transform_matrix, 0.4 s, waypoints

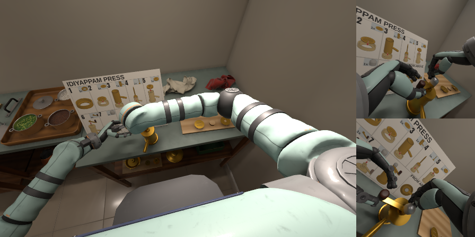R 415 52 164, 0 0 -100, 99 -14 0, 0, tips 12 49 98, 18 38 102, 4 36 99. L 395 121 164, -11 -93 -34, -99 11 0, 28, tips 13 -19 104, 20 -59 106, 6 -60 105. Base. Head -13 54. Camera 78 -14 662, 55 -13 -83, -22 -98 1
right matrix: 0.137 0.991 0.002 0.415 0.991 -0.137 -0.003 0.052 -0.002 0.003 -1.000 0.164; gripper: 0.000; thumb: 0.012 0.049 0.098; index: 0.018 0.038 0.102; middle: 0.004 0.036 0.099
left matrix: -0.039 -0.993 -0.108 0.395 -0.342 0.115 -0.933 0.121 0.939 0.001 -0.344 0.164; gripper: 0.028; thumb: 0.013 -0.019 0.104; index: 0.020 -0.059 0.106; middle: 0.006 -0.060 0.105
base: 0.000 0.000 0.000
head: -0.218 0.947

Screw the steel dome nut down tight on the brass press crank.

right matrix: 0.137 0.991 0.002 0.421 0.991 -0.137 -0.003 0.052 -0.002 0.002 -1.000 0.168; thumb: 0.011 0.037 0.104; index: 0.022 0.043 0.104; middle: 0.004 0.046 0.104
left matrix: -0.039 -0.993 -0.108 0.395 -0.343 0.115 -0.932 0.121 0.939 0.001 -0.345 0.164; gripper: 0.050; thumb: 0.013 -0.009 0.104; index: 0.020 -0.070 0.106; middle: 0.006 -0.071 0.105
